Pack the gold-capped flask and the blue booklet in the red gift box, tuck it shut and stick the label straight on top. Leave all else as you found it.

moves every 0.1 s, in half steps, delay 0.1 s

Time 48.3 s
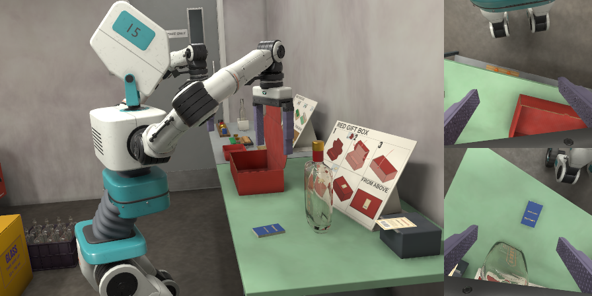C514 R531570519500600500455500589128e481528468 L477567600500600500455500589128e438512663

hold
R500496500 L500496500
R500484500e500484500 L500484500e500484500
R500470500e500468500 L500470500e500468500
R500458500e500458500 L500458500e500458500
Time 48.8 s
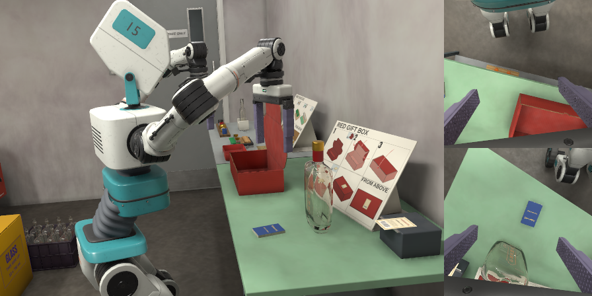C514 R531567519500600500455500589128e481526468 L477564600500600500455500589128e438511663

R500448500e498454502 L500450500e500456498
R500448500e498454502 L500450500e500456498
R500458500e500458500 L498456500e500458500
R500460500e500458500 L500458500e500458500
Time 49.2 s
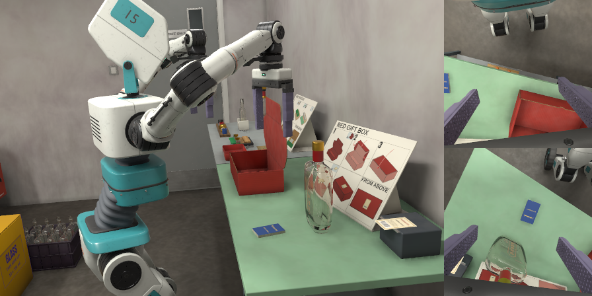C514 R531556519500600500455500589128e481516468 L477554600500600500455500589128e437501662

R500460500e500458500 L500460500e500458500
R500458500e500458500 L500460500e500458500
R500458500e500458500 L500458500e500458500
R500460500e500460500 L500458500e500458500
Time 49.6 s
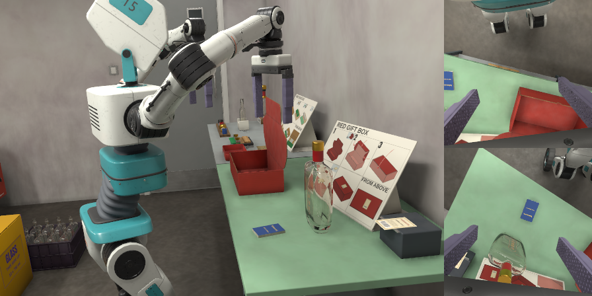C514 R531547519500600500455500589128e481507468 L477545600500600500455500589128e437492662

R500464500e500462498 L500462500e500460500
R500472500e501468496 L500472500e503464504
R500486500e501482496 Le503478504
hold
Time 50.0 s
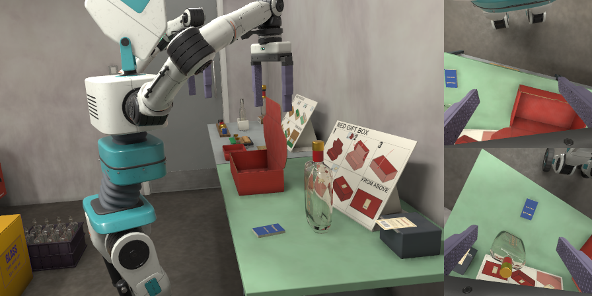C514 R531540519500600500455500589128e481499468 L477538600500600500455500589128e438483663

hold
hold
hold
hold
R500500502
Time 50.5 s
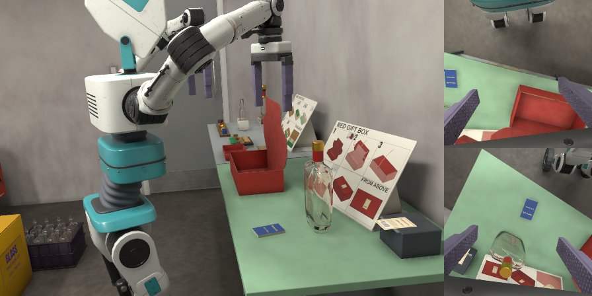C514 R531540519500600500455500589128e482498468 L477538600500600500455500589128e438483663

R501500506504502501500
R502500512510506500500
R504502520516512501500e495506493
R505502528523516502500e490506492
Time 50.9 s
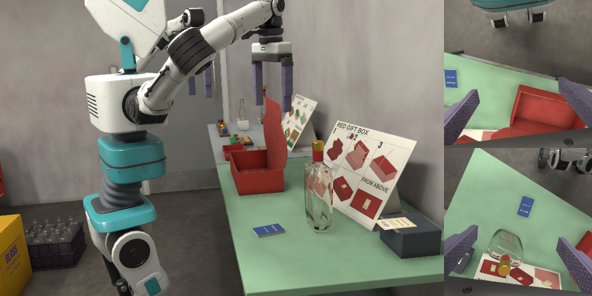C514 R531540521500600505458495590128e482499467 L477538600500600500455500589128e438482663

R509498537529518501500e492510489
R512494545533522502500e494516487
R515488550540526505500e493518485
R518480556546530508500e491522483
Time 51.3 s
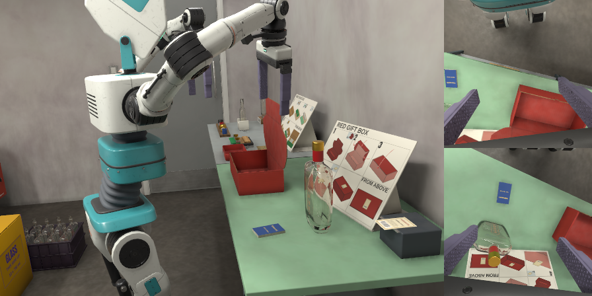C514 R533540529500596528472474592128e480501465 L477538600500600500455500589128e438483663

R525468558553536511500e491524481
R531456559558540516500e491528481
R539442558562542519500e492532481
R548428552567546524500e492536481
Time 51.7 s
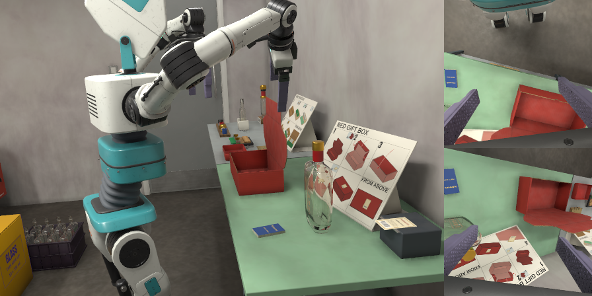C514 R539532542504577563502437577128e478506462 L477538600500600500455500589128e438483663

R559414542573548531500e495540483
R570402528578548537500e497542484
R581394510581548542500e504544487
R589392488586546547500e506546489
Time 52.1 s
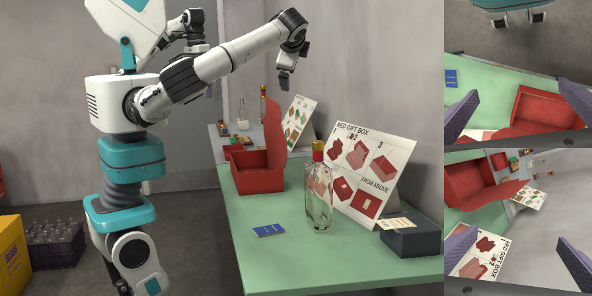C514 R553512550518535592542413525128e477513458 L477538600500600500455500589128e438483663

R596394468589542553500e504546491 L500500500
R601404453592538558500e507544495
R601420443593532562500e512544498
R597442440591526565500e512540500
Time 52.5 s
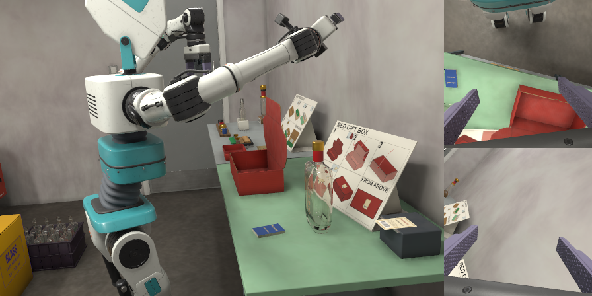C514 R574490542543485589572446456128e478523456 L477538600500600500455500589128e438483663

R588468445587520565500
R576498462579514567500
R563524480571510566500
R549550501561506568500
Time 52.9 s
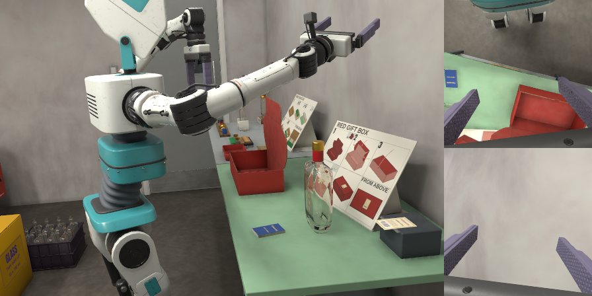C514 R592486532568465565573522435128e481530457 L477538600500600500455500589128e438483663

R537576522554500574500
R526598534549498579500
R516616542546498585500e520520511
R507624539543500590500e523514514 Le500498502
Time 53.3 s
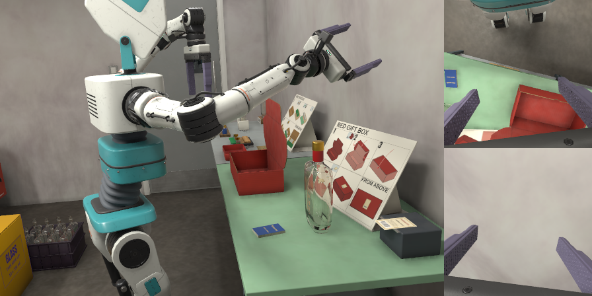C514 R600504537583486554542580456128e484535458 L477538600500600500455500589128e438483663

R509618525540506588500e528512517
R513604506538512585500e533512523 Le500500502
R521592484537522581500e537508526
R526572467538532574500e540502531 Le500504500
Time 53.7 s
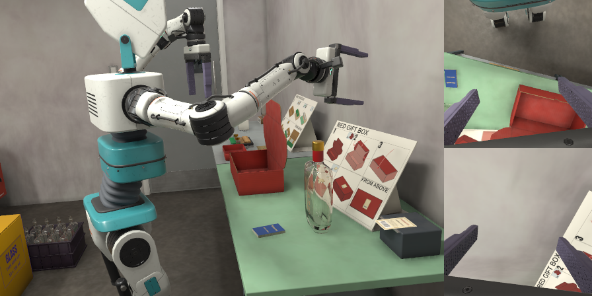C514 R602529541583526550479597485128e490538462 L477538600500600500455500589128e438482663

R528558454537540570500e543494533
R521544449535546567500e541490535
R511534451532548561500e539482538 Le498500500
R500526457526548556500e533478539
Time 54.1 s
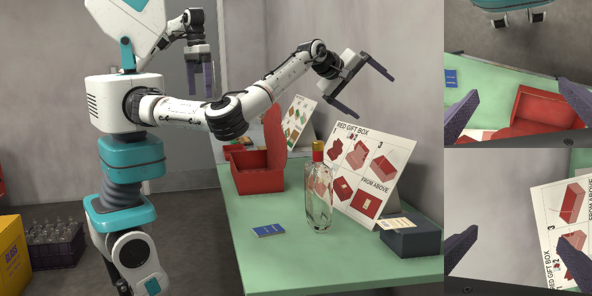C514 R607540531574556537434571524128e499537470 L477538600500600500455500589128e438483663

R489516461524548553500e529472535
R479508465521546549500e526466534
R472500470518544543500e522466531
R469494473515542540500e518468529
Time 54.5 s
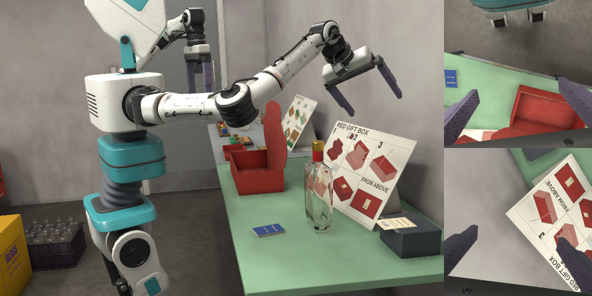C514 R604543523559577526428536559128e505531477 L477538600500600500455500589128e438482663

R467488476512540534500e515466526
R466484480510536531500
R464482482507532527500
R467482484506528523500
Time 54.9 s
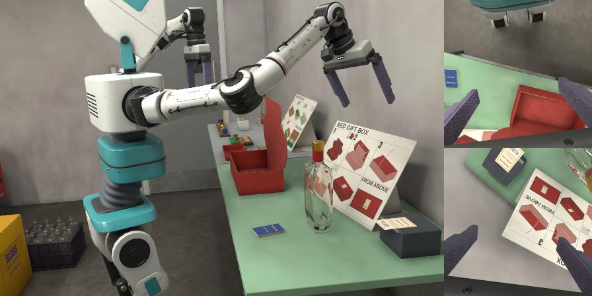C514 R597540518544588518442512581128e509524483 L477538600500600500455500589128e438482663

R471482485504524520500e503472516
R474484489503520518500e501472514
R478486492503516514500
R485492495502512510500
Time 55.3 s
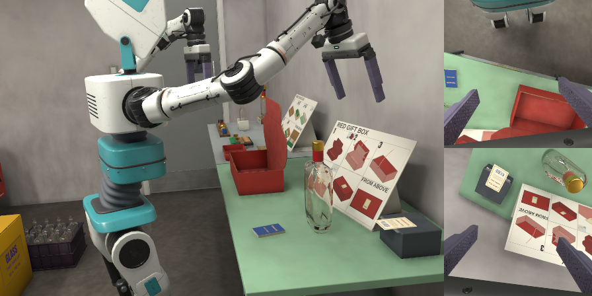C514 R590537515534593515456502590128e509518486 L477538600500600500455500589128e438483663

R491496496
R496498499500502502500
hold
hold
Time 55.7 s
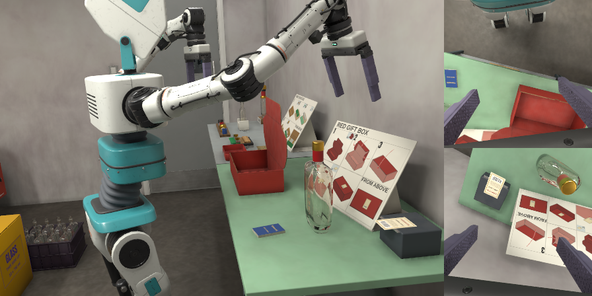C514 R589536515531594514460500592128e510517487 L477538600500600500455500589128e438483663

hold
B500500503
B500500510
B500500520
B500500530
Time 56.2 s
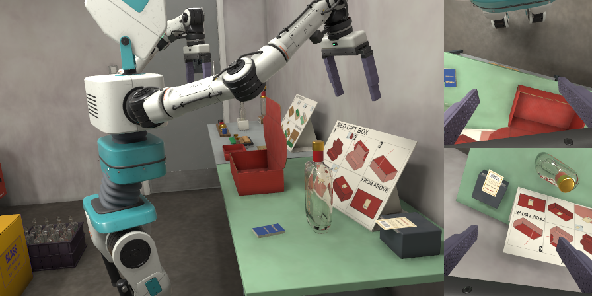C514 R590536518531594515458500591128e511517489 L477538601500600500453500588128e437483663

R501500504 B500500538
B500500546
B500500554
R500498502 B500500561
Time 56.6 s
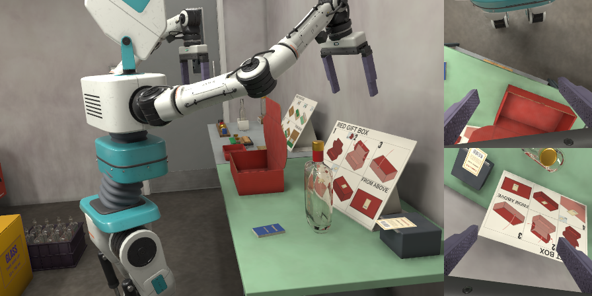C514 R595536542529594518447500585128e520517501 L473538610500600500442500582128e426483666

L498500502 B500500566
B500500571
R500500502 B500500575
B500500579
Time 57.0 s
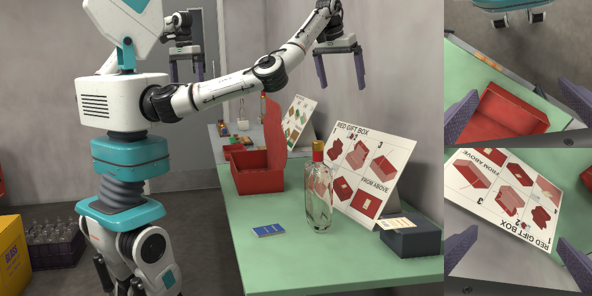C514 R598536582524594524431500572128e532517526 L463538623500600500427500568128e407483668

B500500580
B500500581
B500500580
B500500578
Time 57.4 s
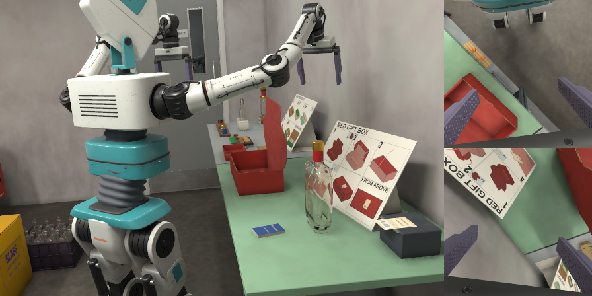C514 R589536629518594529415500553128e539517558 L449538636500600500412500548128e384483666

B500500575
B500500572
B500500567
R500500498 B500500561
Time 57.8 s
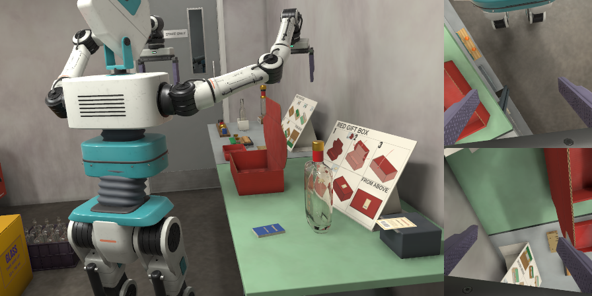C514 R572536669511594532405500532128e539517589 L434538644500600500404500527128e363483658

B500500554
R502500498 B500500547
B500500539
L502500500 B500500530
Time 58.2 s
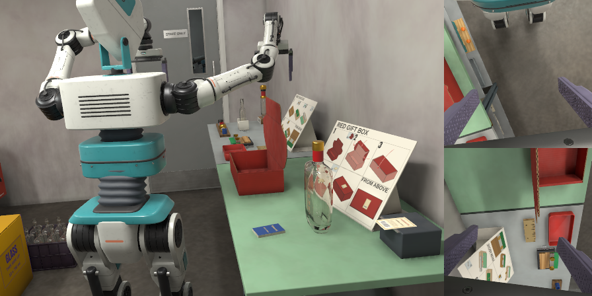C514 R555536694506594534401500517128e535517611 L422538647500600500401500511128e349483650

R502500498 B500500521
B500500512
R504500497 B503500504
B512500500
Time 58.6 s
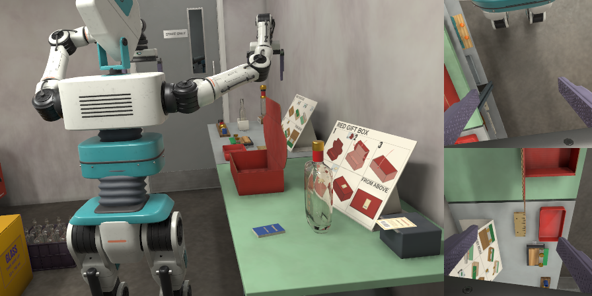C514 R548536702504594534401500511128e532517620 L418538648500600500400500506128e344483646

B526500499
L501502506 B540500500
B551500500
B558500500
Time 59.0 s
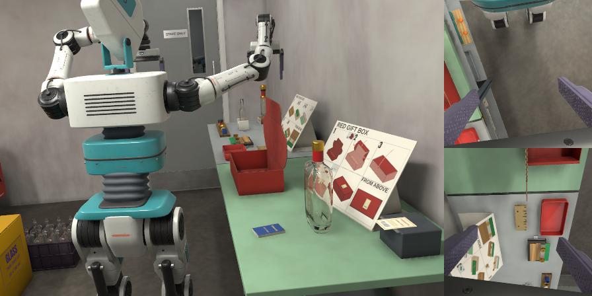C514 R549535714504594534401500512128e533517629 L419538661500600500400500506128e345483656

B560500500
B557500500
B551500500
B542500501
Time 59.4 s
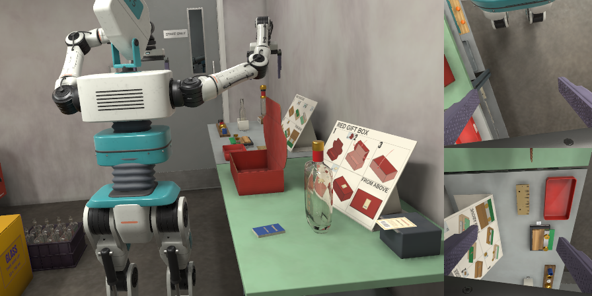C514 R551536740504594534401500512128e534517655 L421538687500600500400500506128e347483682

B529500501
B514500500
B503500497
B498500492
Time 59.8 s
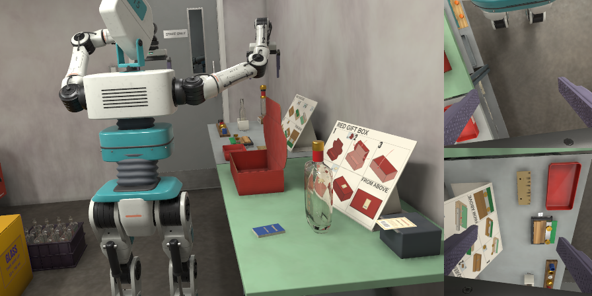C514 R551536751504594534401500512128e535517669 L422538698500600499400500506128e347483695

B498500484
B499500476
R502502500 B500500469
B499500462
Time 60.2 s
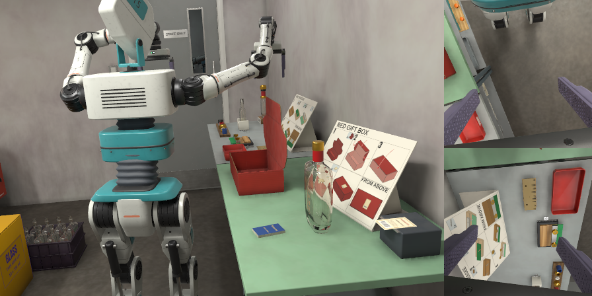C514 R558536742506594534401500517128e537517662 L426538696500600500401500511128e351483697

B499500454
R502500498 L502500498 B499500447
R502500498500502500500 B498500442
L502500500 B497500437
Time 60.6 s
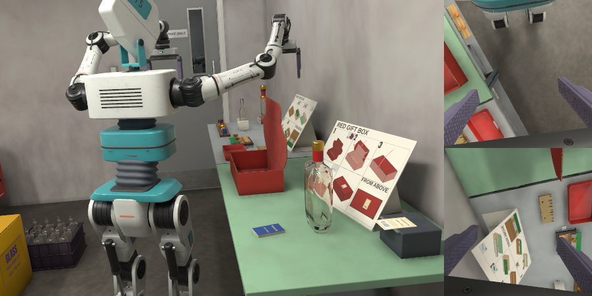C514 R574536718511594533405500532128e541517644 L436538692500600500403500526128e361483704

B497501432
B498501427
R500500500 B498500424
B497500421
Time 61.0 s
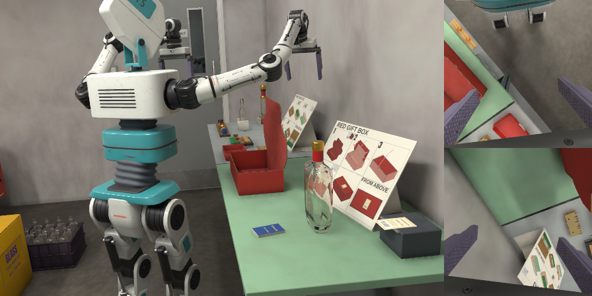C514 R590535679518594530414500552128e543517615 L450538683500600500411500546128e379483711

R502500498 B496500419
B497500418
B497500418
B497500418
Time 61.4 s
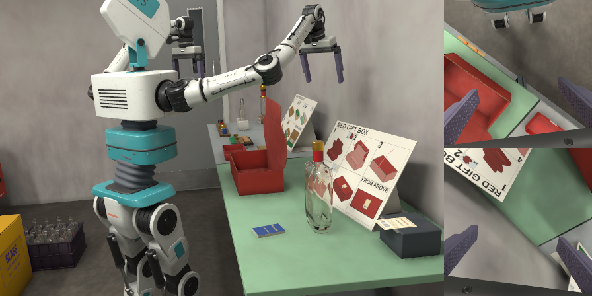C514 R599535631524594524430500571128e537517581 L464538670500600500425500566128e401483714

B497500419
B497501421
B497501423
B497500426
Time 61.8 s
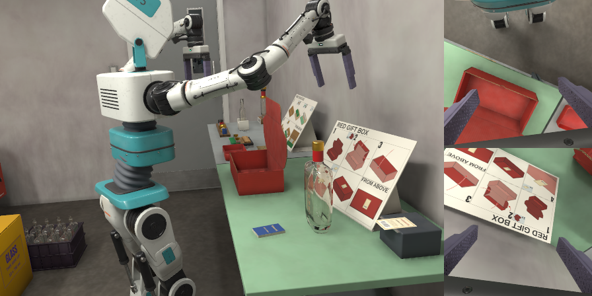C514 R595536583529594518449500586128e522517549 L474538654500600500444500583128e424483711

B497500431
B498500436
R500500502 B498500441
B498500447
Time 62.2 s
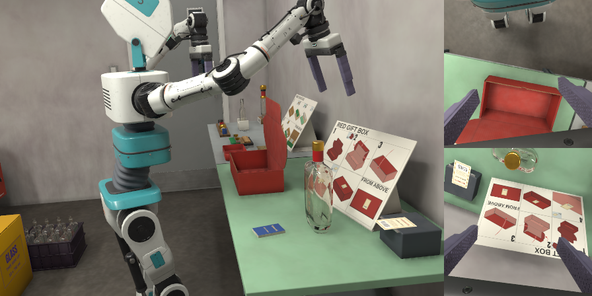C514 R583535544533594511468500595128e504517526 L479538638500600500462500592128e442483705

B498500453
B499500460
R500500502 B499500467
L500500502 B499500475
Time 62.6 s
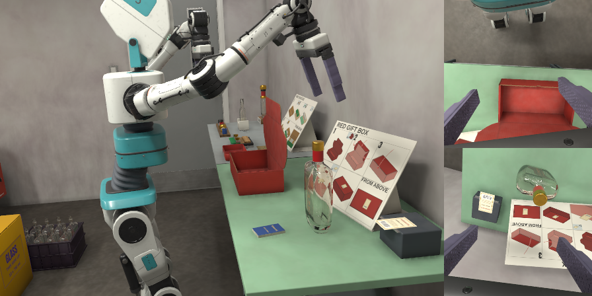C514 R571536520534594507481500598128e489517512 L480538628500600500475500597128e454483698

R501500504 B499500482
R501500504 L500500502 B500500490
L500500502
hold
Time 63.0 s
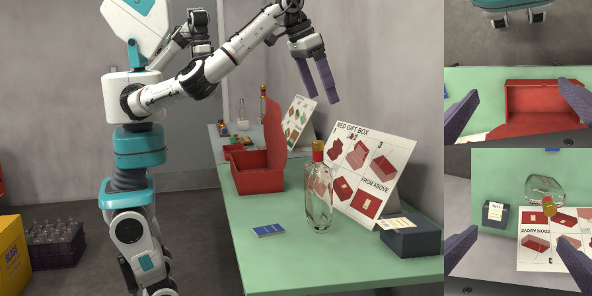C514 R566536513534594505486500599128e483517507 L480538624500600500479500598128e459483695

hold
hold
R494534523500500500460
R489568549500500500460
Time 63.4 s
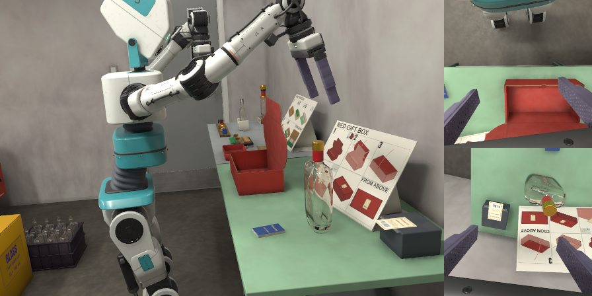C514 R566536514534594505486500599128e483517508 L480538625500600500479500598128e459483696

R486582557500500500460
R486580557
R486576555502500500460
R486566547502500502468
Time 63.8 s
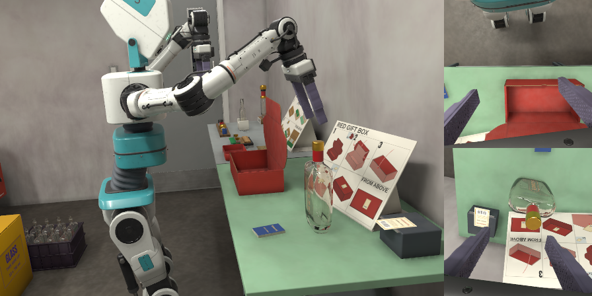C514 R563554526534594504486501599080e479527502 L480538625500600500479500598128e459483696

R491538528
hold
hold
hold
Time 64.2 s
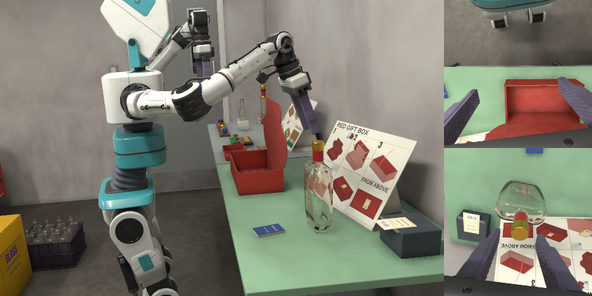C514 R561561531534594505486500599058e477530500 L480538625500600500479500598128e459483696

R500500500
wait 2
R507528505
R514556510
R520568509e498512498
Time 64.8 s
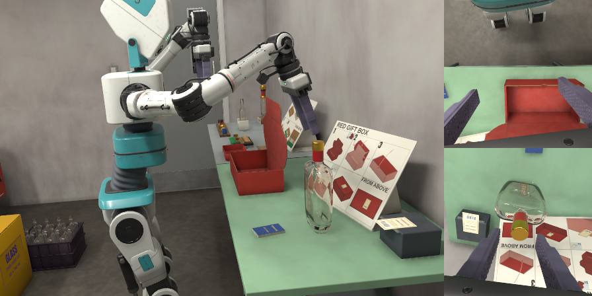C514 R562563532534594505486500599058e477531500 L480538625500600500479500598128e459483696

R521564504
R516548501500500498500
R513534502
R506516501
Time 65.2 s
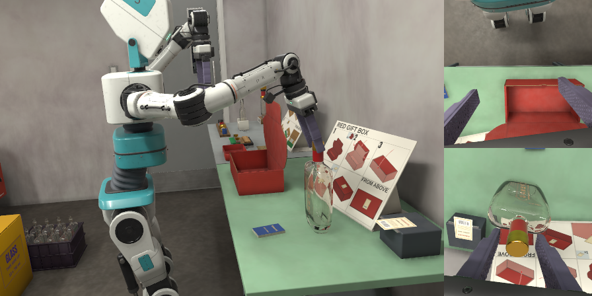C514 R566576533534594505486500599058e478534500 L480538625500600500479500598128e459483696

hold
R500500500
hold
R500500500500500500460
R500500500500500500460
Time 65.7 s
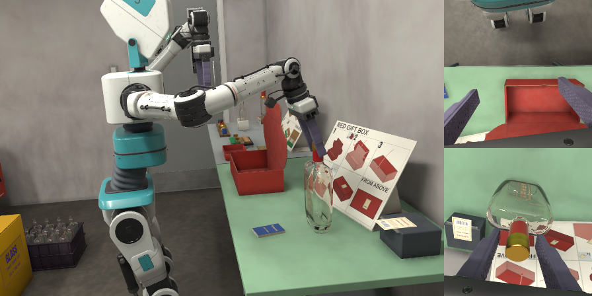C514 R567578533534594505486500599058e478534500 L480538625500600500479500598128e459483696

R500500500500500500460
R500500500500500500460
R500500500500500500490
R500500500500500500490
R500496500500500500490
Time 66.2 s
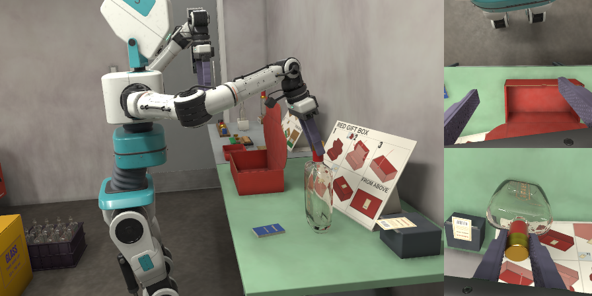C514 R567578533534594505486500599034e478534500 L480538625500600500479500598128e459483696

R500478500
R500456500
R500440502
R498438502
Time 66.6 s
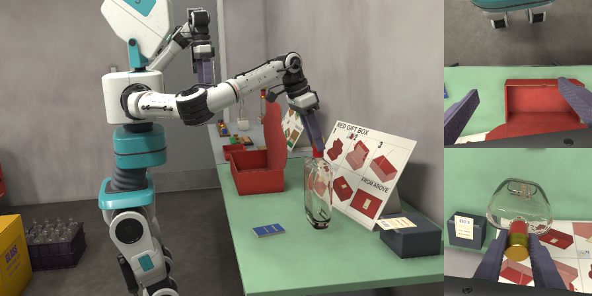C514 R567573533533594505486500599034e479533501 L481538625500600500479500598128e459483696

R498460500
R500482502
hold
hold
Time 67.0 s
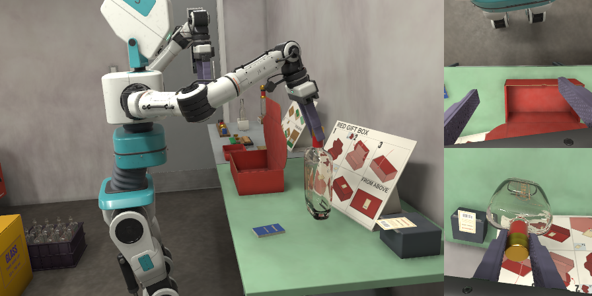C514 R567567533534594505486500599034e480531502 L481538625500600500479500598128e459483696

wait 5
R495492507500498500500
R490490514500494498500
R484486525502492498500
R477484533502490498500
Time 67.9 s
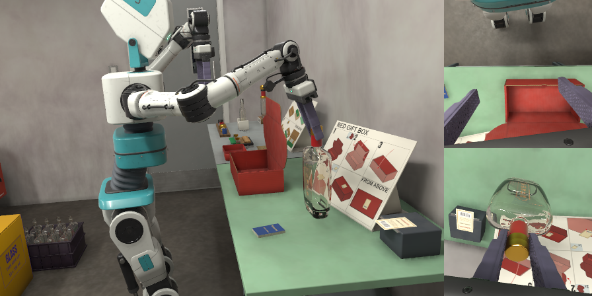C514 R566566535534594506483500599034e480531502 L481538625500600500479500598128e459483696

R470480546502484498500
R463476555501480496500
R457472567501476496500
R453470576501474496500e498492498
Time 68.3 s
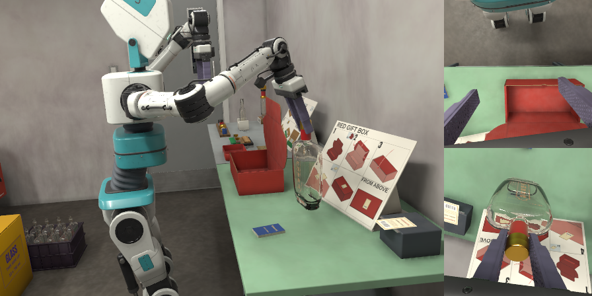C514 R559563546535593511471500596034e478531501 L481538625500600500479500598128e459483696

R449464587503472495500e503486504
R446460593503470495500e505486505
R444460596503468495500
R446458595503470493500
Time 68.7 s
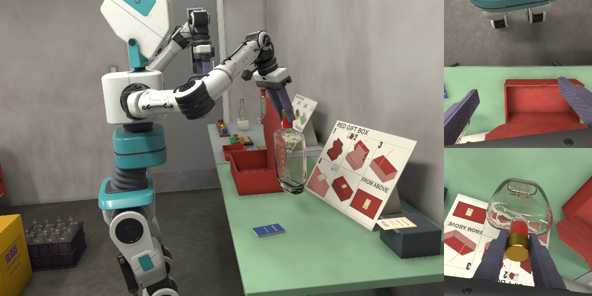C514 R548556565535592520451500587034e479529502 L481538625500600500479500598128e459483696

R448460595505470493500
R450460596505470493500
R451464600505468495500
R456466604507468495500e531480539
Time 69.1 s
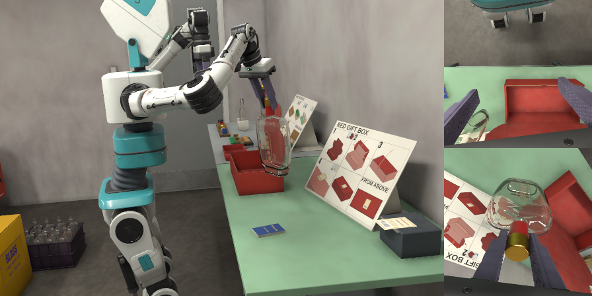C514 R536548586533590530432500573034e484526507 L481538625500600500479500598128e459483696

R461472607507468495500e532482543
R465476608507470493500e536486550
R471482611507470495500e537488556
R478484612509470494500
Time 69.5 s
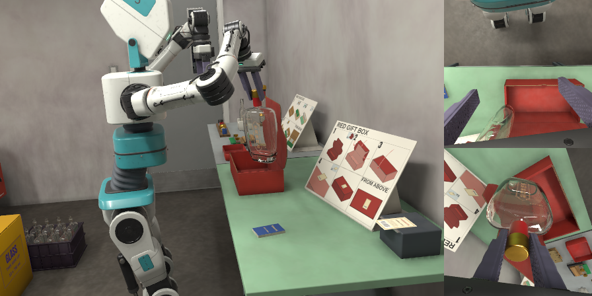C514 R528543610527587540417500555034e492523517 L481538625500600500479500598128e459483696

R480488611509470494500
R482488613509472494500
R486488612511472496500
R488490612511472496500
